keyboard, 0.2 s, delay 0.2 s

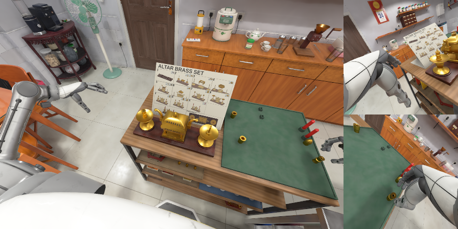R 687 563 235, 0 100 0, 13 0 99, 36, tips 14 25 134, 26 77 135, 7 77 135, -11 44 71. L -374 475 475, 44 89 12, -55 37 -75, 104, tips 9 10 133, 25 -112 135, 6 -113 135, -11 -113 131. Base. Camera 653, 0 77 63, 100 0 0

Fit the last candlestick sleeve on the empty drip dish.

R> f1 x1
